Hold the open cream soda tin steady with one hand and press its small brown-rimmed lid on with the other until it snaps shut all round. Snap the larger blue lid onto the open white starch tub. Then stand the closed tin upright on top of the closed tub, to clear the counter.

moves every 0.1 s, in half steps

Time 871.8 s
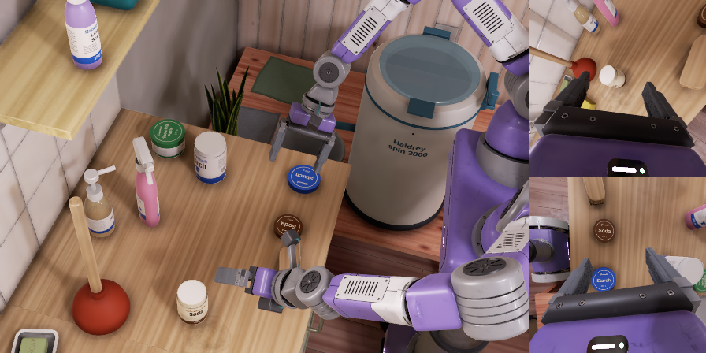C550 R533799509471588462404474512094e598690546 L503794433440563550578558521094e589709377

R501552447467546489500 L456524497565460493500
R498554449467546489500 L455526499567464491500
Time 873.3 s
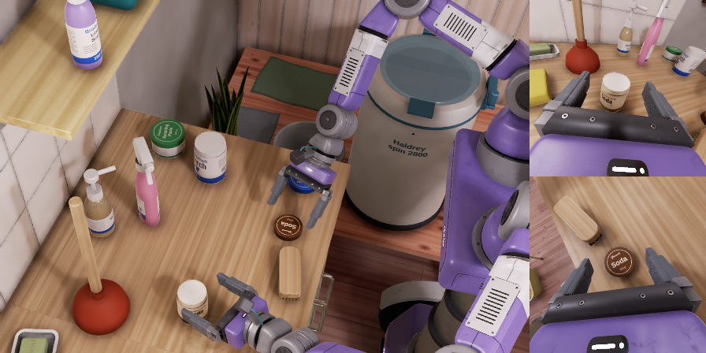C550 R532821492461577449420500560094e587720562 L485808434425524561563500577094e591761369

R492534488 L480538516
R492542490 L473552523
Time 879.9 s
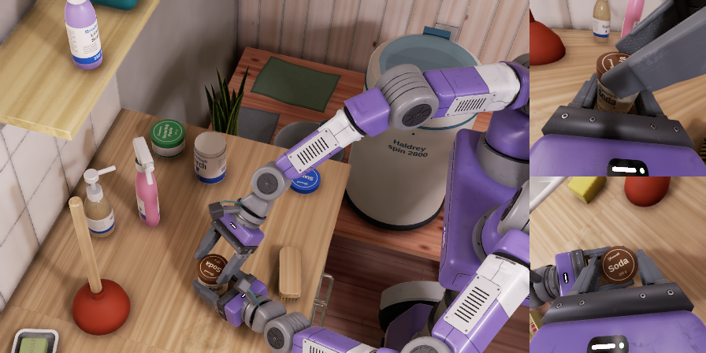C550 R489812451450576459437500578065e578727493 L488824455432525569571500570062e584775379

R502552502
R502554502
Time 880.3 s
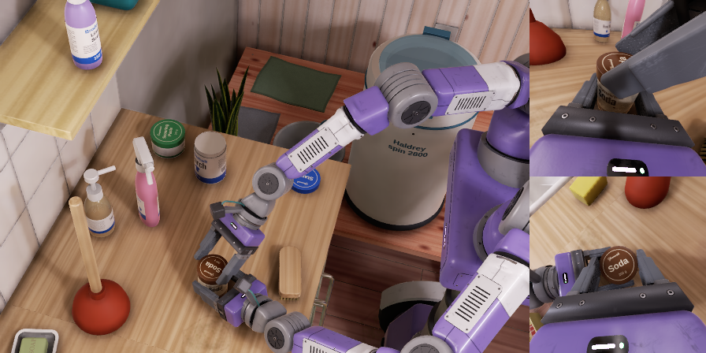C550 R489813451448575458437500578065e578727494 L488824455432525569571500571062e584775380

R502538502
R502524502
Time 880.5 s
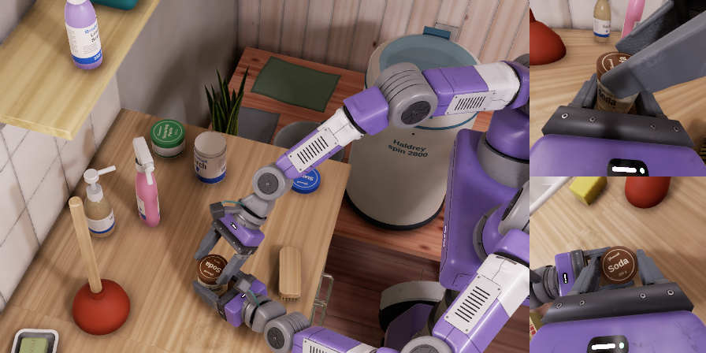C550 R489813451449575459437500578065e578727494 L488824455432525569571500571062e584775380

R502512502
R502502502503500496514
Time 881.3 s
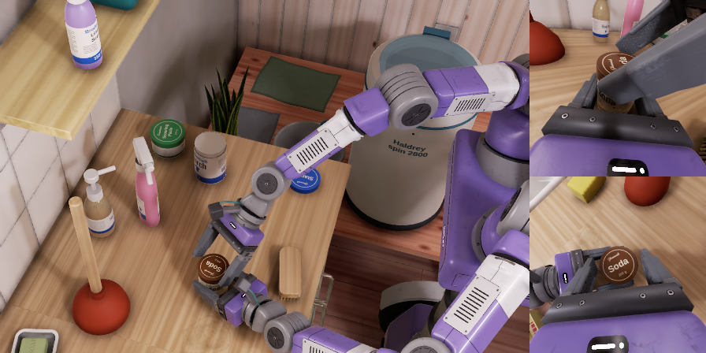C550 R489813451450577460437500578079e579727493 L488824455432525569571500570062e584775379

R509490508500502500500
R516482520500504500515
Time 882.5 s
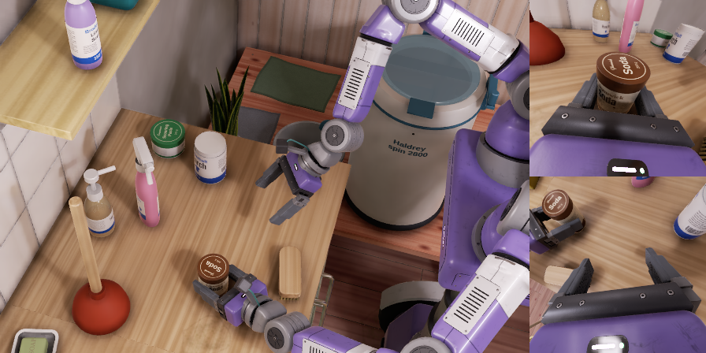C550 R520809494438576484474500597094e584708543 L488824455432525569571500570062e584775379

R562516586500526498500
R560516586500526500500
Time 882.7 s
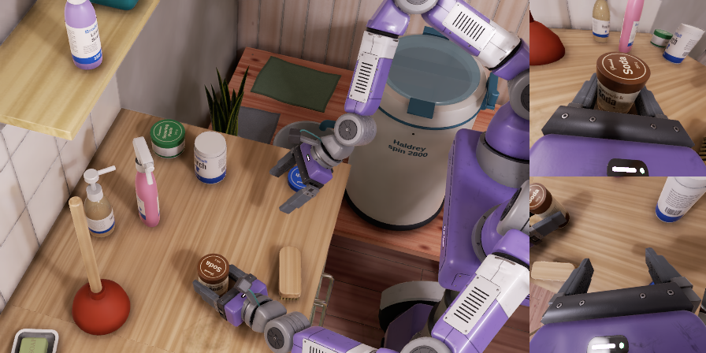C550 R527811503437577490483500599094e586708550 L488824455432524569571500570062e584775379

R560518588500526500500
R558520587500524500500
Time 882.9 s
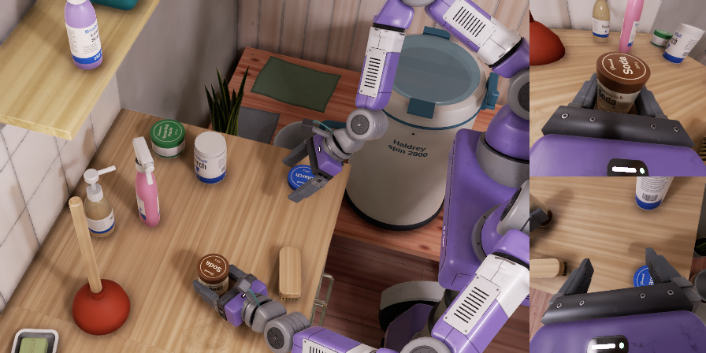C550 R533813513436576496493500600094e589709556 L488824455432524569571500570062e584775379

R555524581500524500500
R551526572500522500500
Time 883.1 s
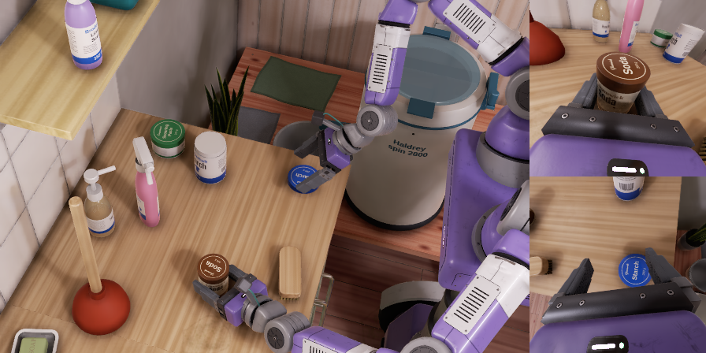C550 R539815521435576501502500600094e592710562 L488824455432524569571500570062e584775379

R537524550500516498500
R522522531500508498500
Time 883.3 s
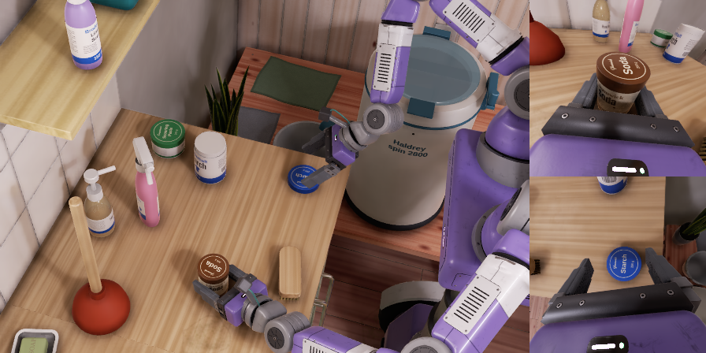C550 R543818526436577504507500600094e594712566 L488824455432524569571500570062e584775379

R510514512500504500500
hold
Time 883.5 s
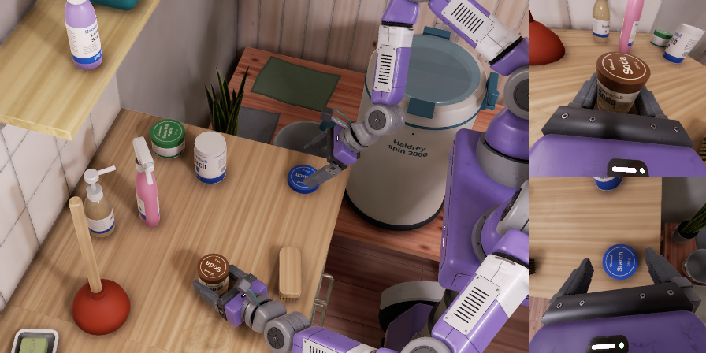C550 R544819527436576505508500600094e594714567 L488824455432524569571500570062e584775379

hold
hold
hold
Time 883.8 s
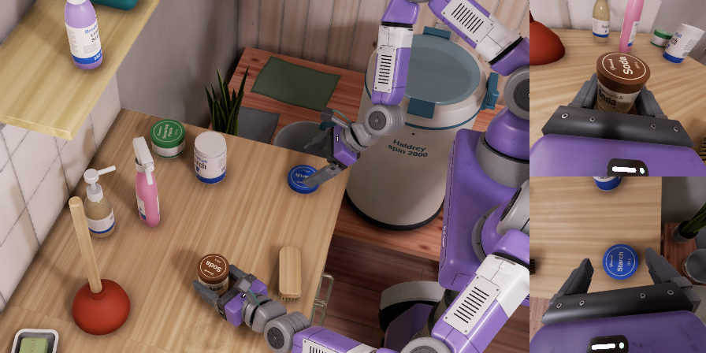C550 R544819527436577505508500600094e594714567 L488824455432524569571500570062e584775379

R493510503
R487522502
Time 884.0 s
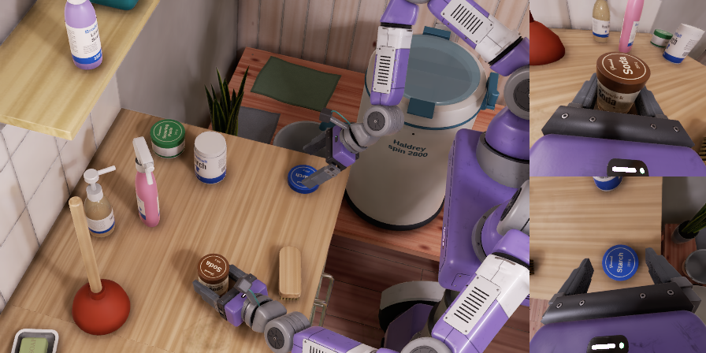C550 R543820527436576505508500600094e593714567 L488824455432524569571500570062e584775379

R485536501e483530494
R489542502
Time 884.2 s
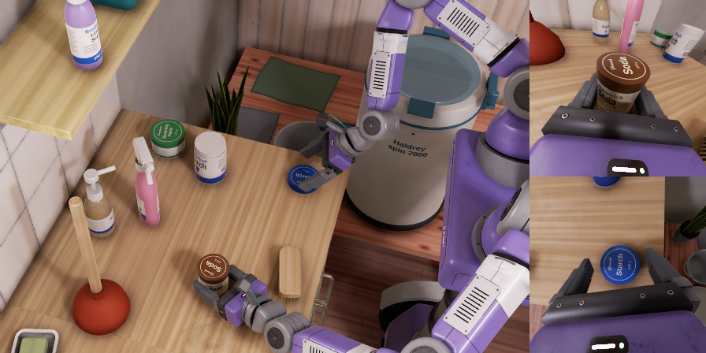C550 R541825527436577505508500600094e592718566 L488824455432524569571500570062e584775379

R494538501
R498528502
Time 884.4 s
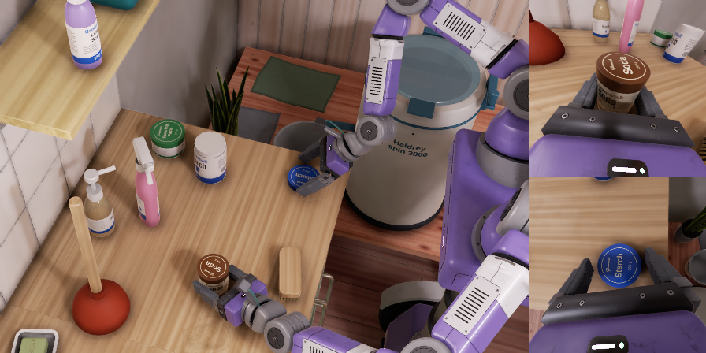C550 R541828528436577505508500600094e590722566 L488824455432524569571500570062e584775379

R500514500
hold
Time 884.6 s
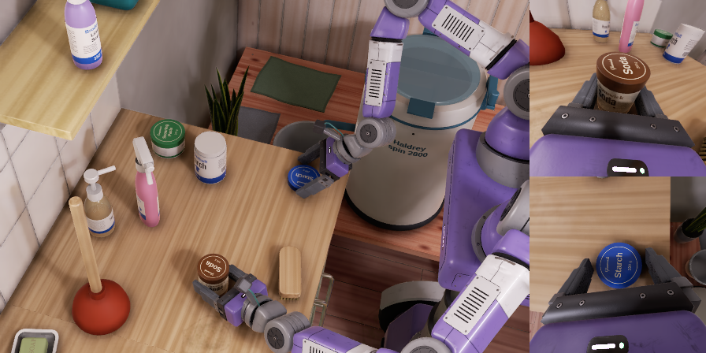C550 R541829528436577505508500600094e590724567 L488824455432524569571500570062e584775379

hold
R500500500500500500472
hold
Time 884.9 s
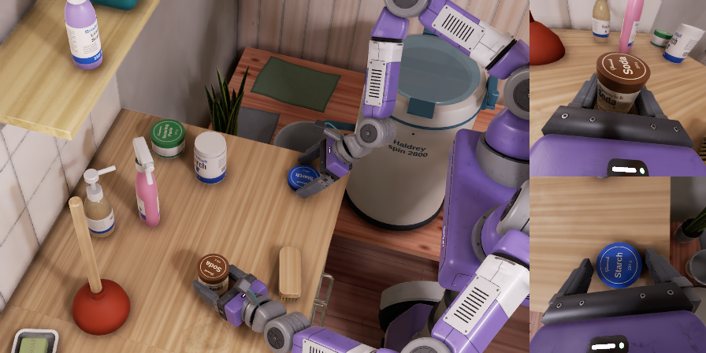C550 R541829528436577505508500600094e590724567 L488824455432524569571500570062e584775379

hold
hold
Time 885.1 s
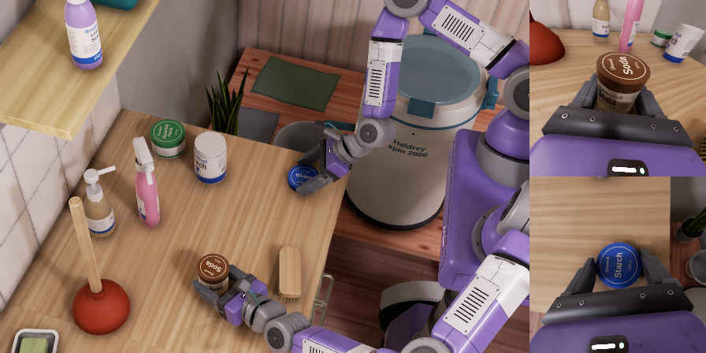C550 R541830528436576505508500600078e590724567 L488824455432524569571500570062e584775379

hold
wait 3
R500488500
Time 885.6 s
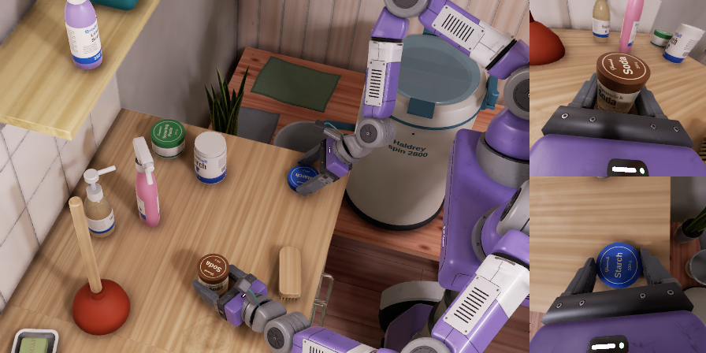C550 R541830528436577505508500600078e590724567 L488824455432524569571500570062e584775379

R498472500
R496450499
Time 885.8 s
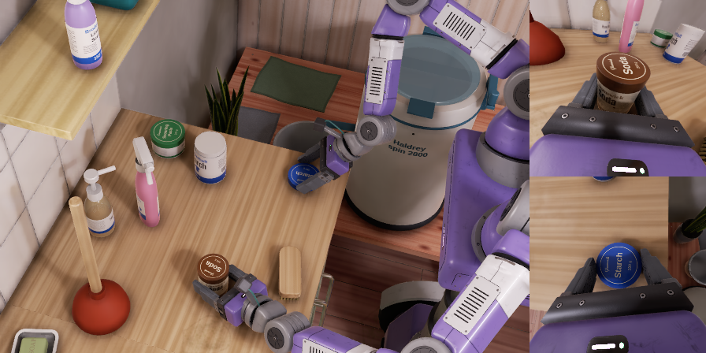C550 R540827528436576505508500600078e591721566 L488824455432524569571500570062e584775379

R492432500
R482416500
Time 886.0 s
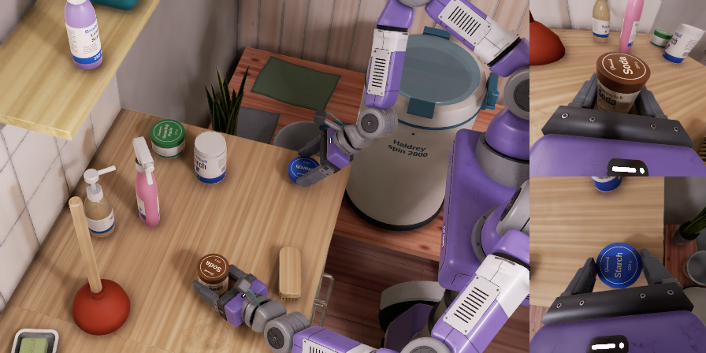C550 R540820528436576505508500600079e593714566 L488824455432524569571500570062e584775379

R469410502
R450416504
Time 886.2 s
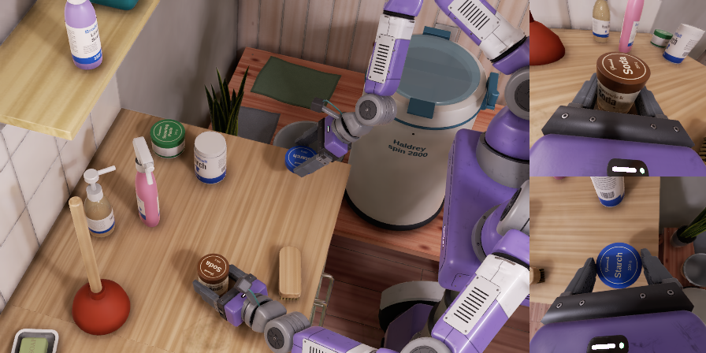C550 R537810528436576505508500600079e596705563 L488824455432524569571500570062e584775379

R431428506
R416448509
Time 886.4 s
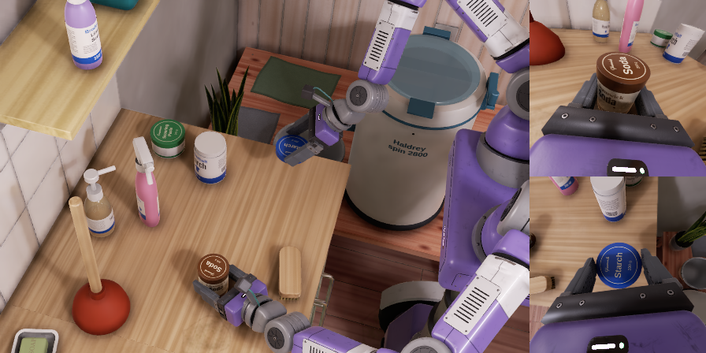C550 R530802528436577505508500600079e599698560 L488824455432524569571500570062e584775379

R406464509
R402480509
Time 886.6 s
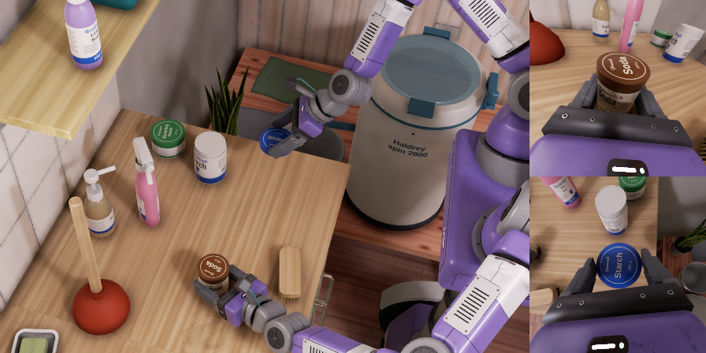C550 R520798529436577505508500600079e597697556 L488824455432524569571500570062e584775379

R404490509
R417500507e464518458
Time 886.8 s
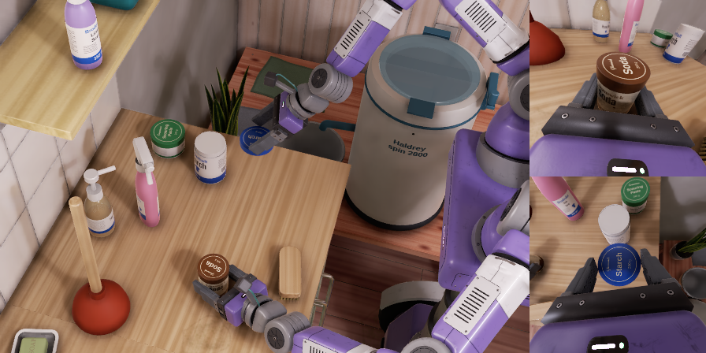C550 R509797530436577505508500600077e593698552 L488824455432524569571500570062e584775379

R433506507
R454510505
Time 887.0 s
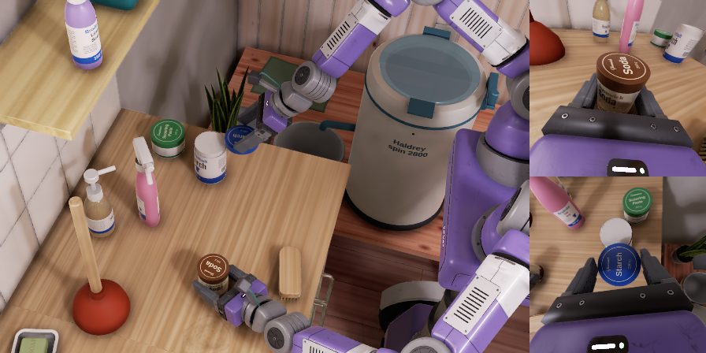C550 R503797531436577505507500600077e590700547 L488824455432524569571500570062e584775379

R473510503
R487506502
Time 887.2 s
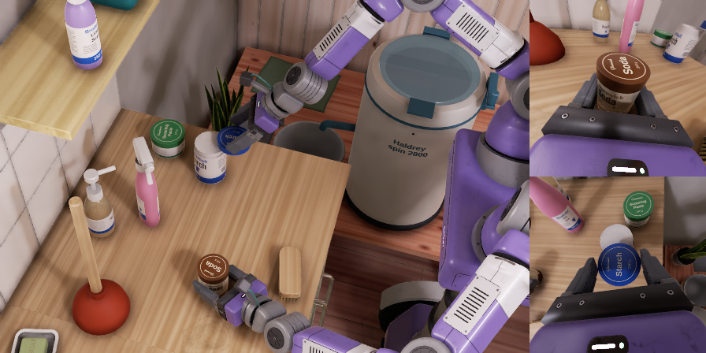C550 R498798531436577505507500600077e588702546 L488824455432524569571500570062e584775379

hold
hold
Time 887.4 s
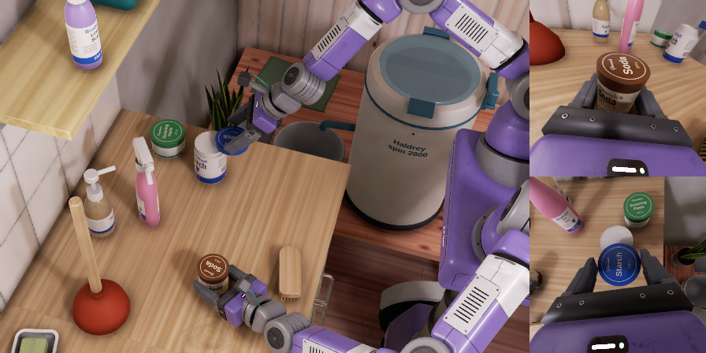C550 R498798531436576505508500600077e588703546 L488824455432524569571500570062e584775379

R502500500
hold
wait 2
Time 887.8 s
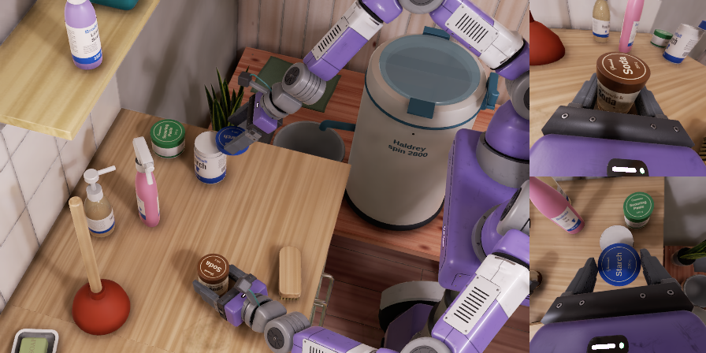C550 R498798531436576505508500600077e588703546 L488824455432524569571500570062e584775379

R487500502
R473500503
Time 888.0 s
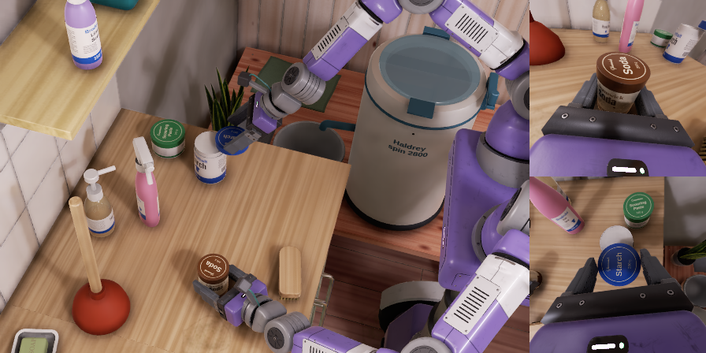C550 R497798532436576505508500600077e587703545 L488824455432524569571500570062e584775379

R459502502
R452502504
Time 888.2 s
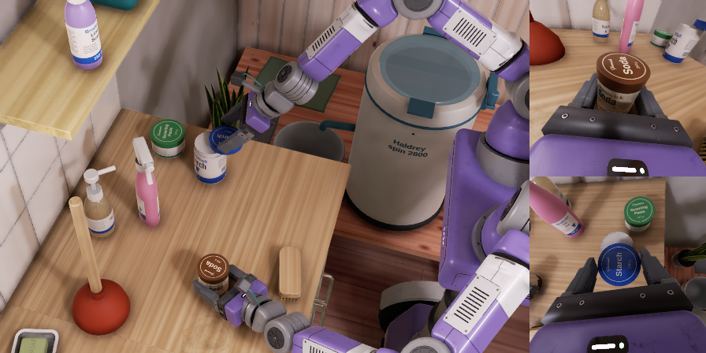C550 R493799532436577505508500600077e585705543 L488824455432524569571500570062e584775379

R456502503
R467502503
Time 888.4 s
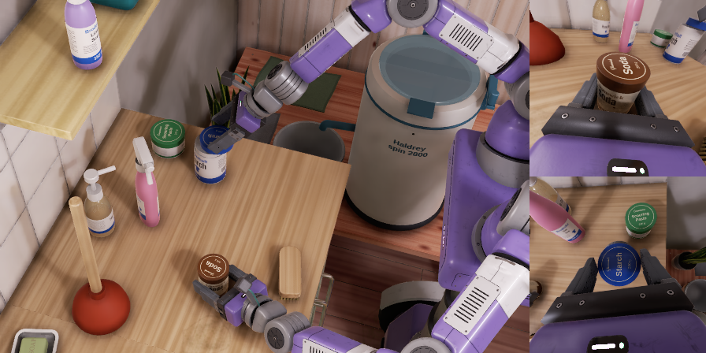C550 R488799532436577505508500600077e583708541 L488824455432524569571500570062e584775379

R481504502
R492506500
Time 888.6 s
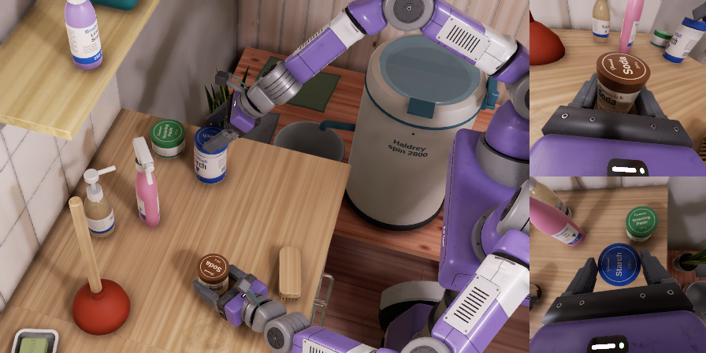C550 R485799532436577505508500600077e582710542 L488824455432524569571500570062e584775379

R496508499
R498512500
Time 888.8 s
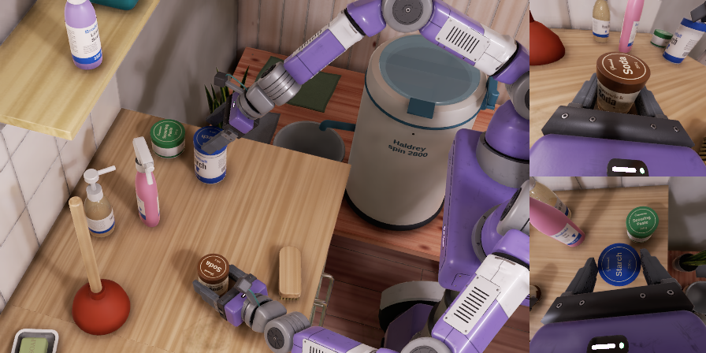C550 R485800532436577505508500600077e582711542 L488824455432524569571500570062e584775379

hold
hold
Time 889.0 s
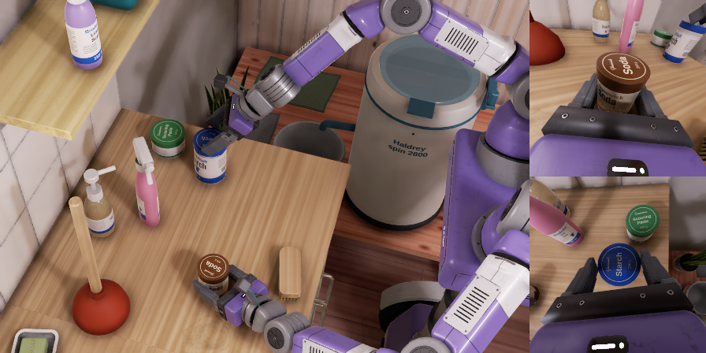C550 R485801532436577505508500600077e581712541 L488824455432524569571500570062e584775379

hold
hold
R500508500
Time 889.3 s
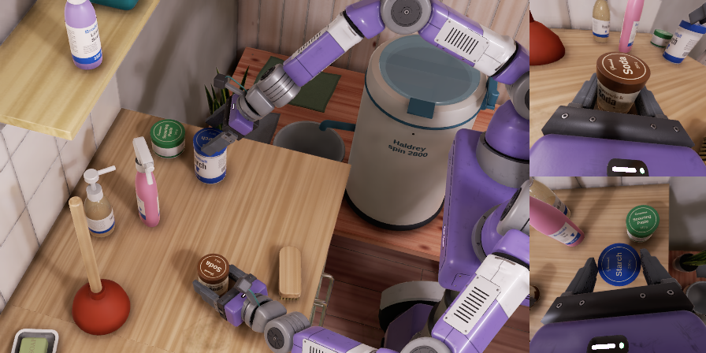C550 R485801532436576505508500600077e581711541 L488824455432524569571500570062e584775379

R500518500e494508491
R500526500e491512486
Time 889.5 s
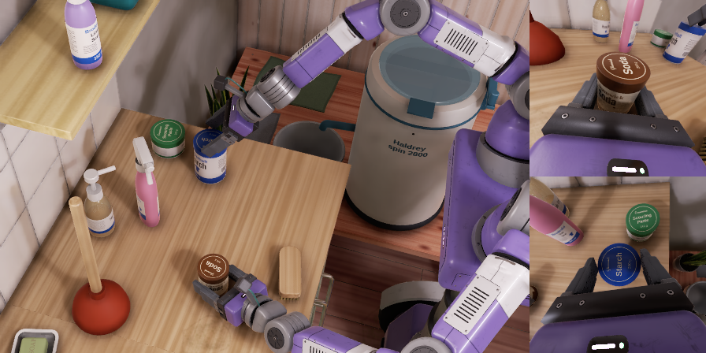C550 R485803532435576505508500600077e581712540 L488824455432524569571500570062e584775379

R502534500e490516488
R504546501e488524489
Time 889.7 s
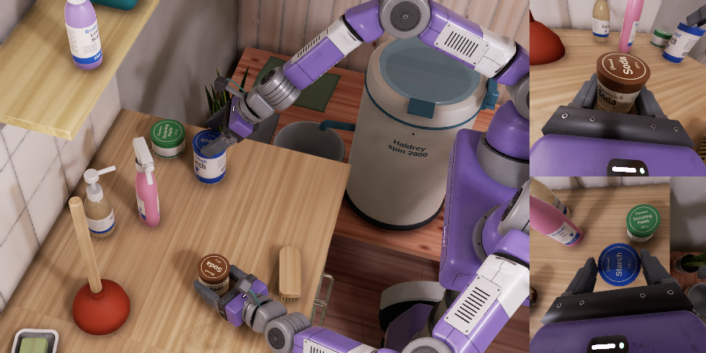C550 R485803532434575505508500600077e580712539 L488824455432524569571500570062e584775379

R504554501e487528491
R504558501
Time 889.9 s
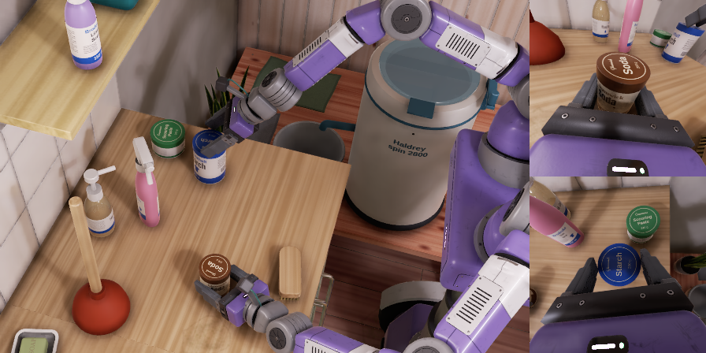C550 R485803532433574505508500600077e580713538 L489823455432524569571500570062e584775379

hold
hold
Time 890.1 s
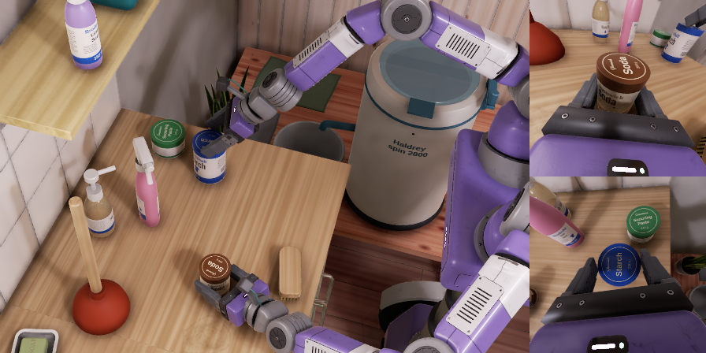C550 R485803532433574505508500600077e580713538 L489823455432524569571500570062e584775379

R504542501
R504528501
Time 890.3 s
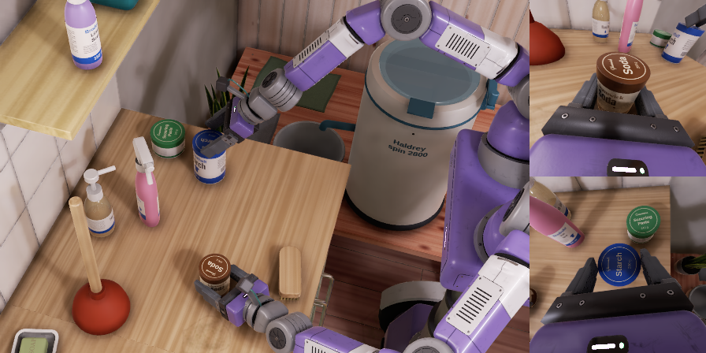C550 R485803532433574505508501600077e580713538 L489823455432524569571500570062e584775379

R504514501
R504504501501500494515
